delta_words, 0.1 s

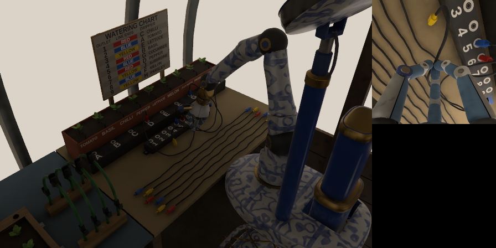R 21 950 1186, -25 97 4, 15 0 99, 1, tips 0 -10 148, 7 5 147, -4 6 147. Base. Camera 1037, -1 62 79, 100 1 0

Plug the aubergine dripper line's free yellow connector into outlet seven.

R right 15 down 14 away 7 ccw 1 tipright 2 close 1t500514492i486490491m513489490 B500500500
